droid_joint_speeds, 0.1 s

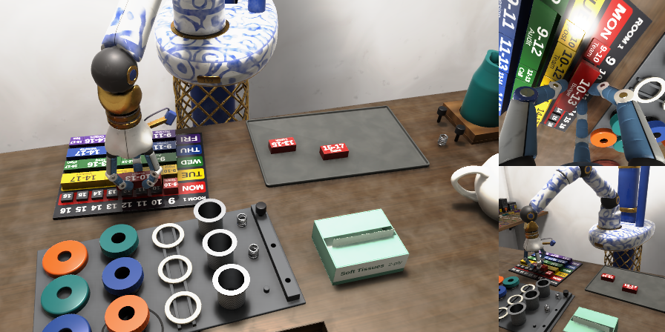R joints -7 51 -22 84 21 50 -32, 590 -70 56, -2 0 -100, 98 18 -2, 30, tips 0 -32 146, 16 10 146, -16 10 146. Torso joints 495. Base. Camera 1272 171 706, -75 -2 -66, -4 100 1

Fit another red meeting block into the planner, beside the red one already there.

[0.01, 0.00, 0.01, 0.03, 0.00, -0.03, -0.02, 0.89, 0.000, 0.000, 0.000, 0.000, 0.000, 0.000, 0.000, 0.000, 0.000, 0.000, 0.000, 0.000, 0.00]
